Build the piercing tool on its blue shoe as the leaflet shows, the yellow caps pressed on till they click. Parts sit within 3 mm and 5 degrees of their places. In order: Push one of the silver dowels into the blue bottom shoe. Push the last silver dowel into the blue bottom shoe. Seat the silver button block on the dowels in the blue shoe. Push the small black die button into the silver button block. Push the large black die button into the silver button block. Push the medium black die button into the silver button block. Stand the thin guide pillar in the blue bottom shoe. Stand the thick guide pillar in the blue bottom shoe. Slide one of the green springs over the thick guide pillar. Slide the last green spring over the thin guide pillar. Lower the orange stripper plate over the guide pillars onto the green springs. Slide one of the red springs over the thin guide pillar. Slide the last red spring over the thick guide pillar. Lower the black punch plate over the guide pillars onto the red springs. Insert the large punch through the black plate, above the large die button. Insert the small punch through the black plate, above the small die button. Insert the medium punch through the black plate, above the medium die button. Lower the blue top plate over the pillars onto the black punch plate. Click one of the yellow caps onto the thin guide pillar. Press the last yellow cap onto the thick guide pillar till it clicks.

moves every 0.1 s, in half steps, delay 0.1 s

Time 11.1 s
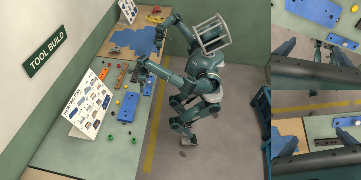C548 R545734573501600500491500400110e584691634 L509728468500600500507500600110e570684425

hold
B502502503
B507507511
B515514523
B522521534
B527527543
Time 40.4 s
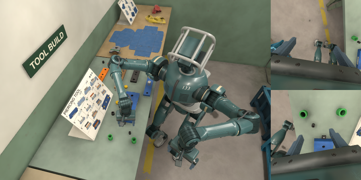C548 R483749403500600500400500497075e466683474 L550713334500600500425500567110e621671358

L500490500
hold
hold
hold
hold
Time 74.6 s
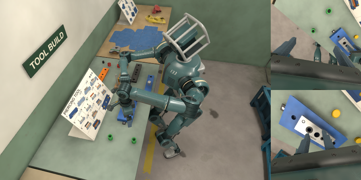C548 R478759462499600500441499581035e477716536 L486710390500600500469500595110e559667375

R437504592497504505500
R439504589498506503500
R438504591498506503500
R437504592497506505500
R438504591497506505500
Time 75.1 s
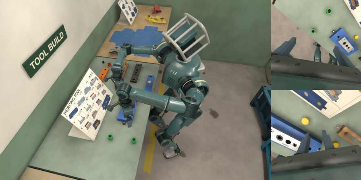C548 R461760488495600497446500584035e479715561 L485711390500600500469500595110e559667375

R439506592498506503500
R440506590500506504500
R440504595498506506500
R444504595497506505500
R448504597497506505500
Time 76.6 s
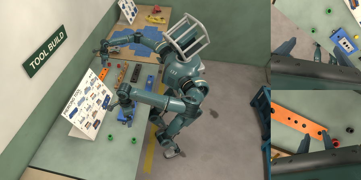C548 R423763570481598492461500592035e503715600 L485711390500600500469500595110e559667375

R474508604500506504500
R477516592500506504500
R481524578500506504500
R488530545
R494530517
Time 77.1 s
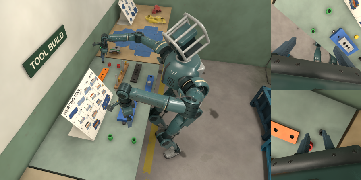C548 R417767596476597491466500594035e505715602 L485711390500600500469500595110e559667375

R499518502
hold
hold
hold
R500510500
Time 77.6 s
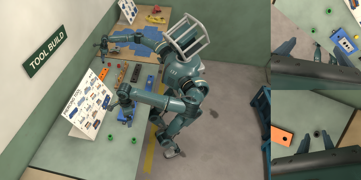C548 R417771598476597492466500594035e504716601 L485711390500600500469500595110e559667375

R502518501
R502526501
R502528501
R501524498
R501512498
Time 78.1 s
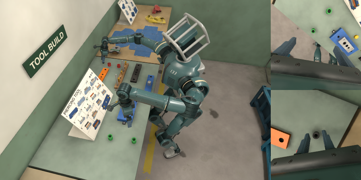C548 R417776599476597492466500594035e504718601 L485711390500600500469500595110e559667375

R500506500
hold
R500500500
R500500500500500500465
hold
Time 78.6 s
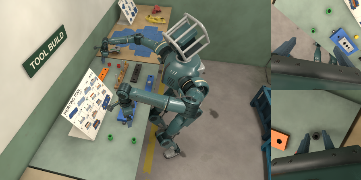C548 R417778598476597492466500594035e504718601 L485711390500600500469500595110e559667375

R500500500
hold
hold
hold
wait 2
R500486500
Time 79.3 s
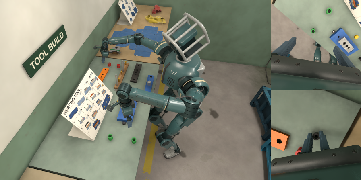C548 R417778598476597492466500594019e504718601 L485711390500600500469500595110e559667375

R500468500
R502440497
R508422488
R527432461
R547458433500498500500
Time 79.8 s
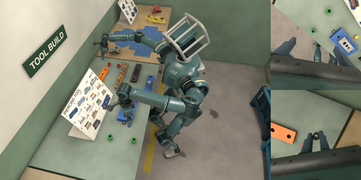C548 R418764596476597492466499594019e505715602 L485711390500600500469500595110e559667375

R559476414
R564488410
R563494408
R563494408
R563494408498498499500
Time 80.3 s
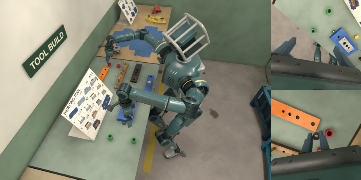C548 R434759573475597492465499594019e514712609 L485711390500600500469500595110e559667375

R566496407
R562496409
R562494407e482498491
R560492405
R558492404500498500500
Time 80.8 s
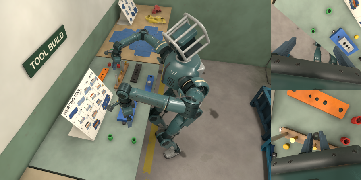C548 R452757547475597491465499594019e514712608 L485711390500600500469500595110e559667375

R557494403
R552494403
R549492401
R547492397498498499500e432506431
R542492396
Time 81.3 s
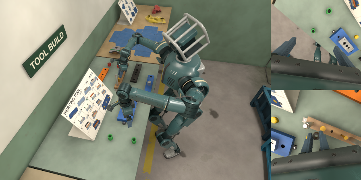C548 R466755520475597491464499593019e500715598 L485711390500600500469500595110e559667375

R540492395
R536490395
R532490394
R531492392
R530492393498498499500
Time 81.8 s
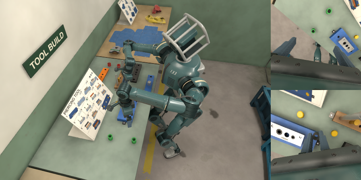C548 R475753491476597491463499593019e482716571 L485711390500600500469500595110e559667375

R531494392
R529502398
R524528418
R516552441
R508554469
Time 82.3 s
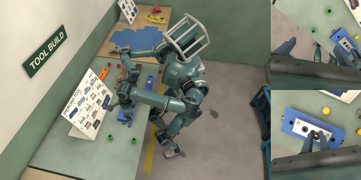C548 R482756465476597491462500593019e477717542 L486711390500600500469500595110e559667375

R502538489
R500520500
hold
hold
hold
R500504500
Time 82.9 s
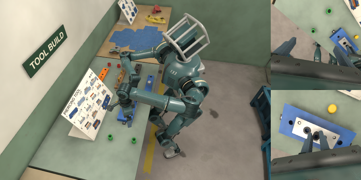C548 R483763463476597490462500593019e477721539 L485711390500600500469500595110e559667375

R500510500503498499500
R500512500
R503512499
R502514501
R500514500
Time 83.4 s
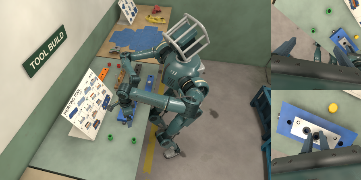C548 R483766463477597491461499592019e478722539 L485711390500600500469500595110e559667375

R499514502
R499518502
hold
R499516502
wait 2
R500508500501500498510
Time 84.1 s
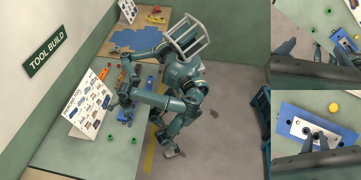C548 R483767463476597491461499592019e478723539 L486711390500600500469500595110e559667375

R500500500500500500509
R500488500499500497500
R502478501503500492500
R503484502508502479500
R505494503513502468500
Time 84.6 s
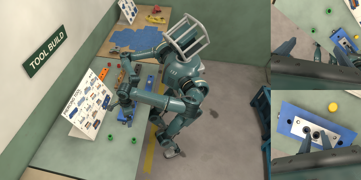C548 R483765463480598492461499592028e478722539 L486711390500600500469500595110e559667375

R505498503512500470500
R504500500508500479472
R503500499505500489500
hold
hold
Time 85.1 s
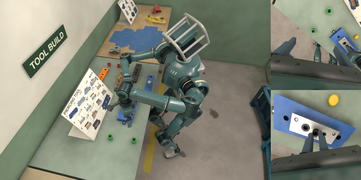C548 R484764463501600500462500593011e478722536 L485711390500600500469500595110e559667375

hold
hold
hold
R500506500
R499512502
R499518502
